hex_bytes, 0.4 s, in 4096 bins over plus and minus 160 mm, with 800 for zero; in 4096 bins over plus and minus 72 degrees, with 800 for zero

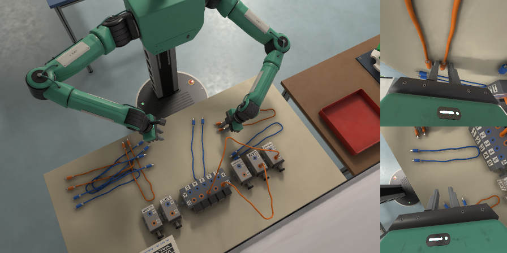R -139 1209 519, 40 91 6, 14 0 -99, 24. L 163 1374 625, -52 85 -9, 19 1 -98, 24. Base. Camera 1389, 0 91 42, 100 1 0

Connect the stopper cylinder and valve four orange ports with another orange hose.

800800800800800800C7A7FD7FF7F2800800800FFF800800800
